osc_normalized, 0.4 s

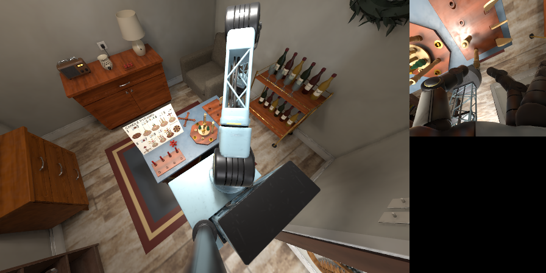R 467 -463 227, -2 -3 -100, -48 -88 3, 40, tips 0 -33 176, 30 124 157, 0 31 178, -30 122 159. Camera -6 166 1150, 40 -28 -87, -57 -82 0

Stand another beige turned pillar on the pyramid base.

[-0.009, 0.001, -0.269, 0.000, 0.000, 0.000, 0.60, 0.000, 0.028, 0.000, 0.000, 0.000, 0.000, 0.000, -0.037, 0.001, 0.000, -0.008, 0.004]
